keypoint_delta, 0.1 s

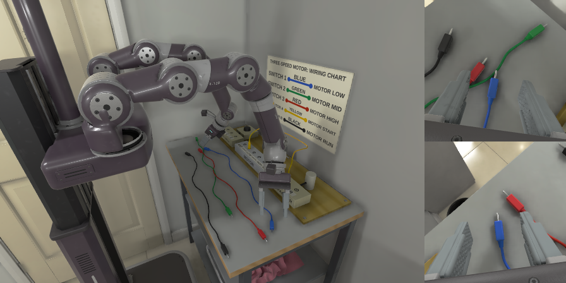R 160 550 515, -10 80 -59, -98 0 17, 60. L -57 550 1001, -49 80 34, 55 -1 83, 60. Base. Camera 610, -3 49 87, 100 6 0

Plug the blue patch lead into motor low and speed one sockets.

R500504500463500508536500496 L500505499480500471521499533 B500500500
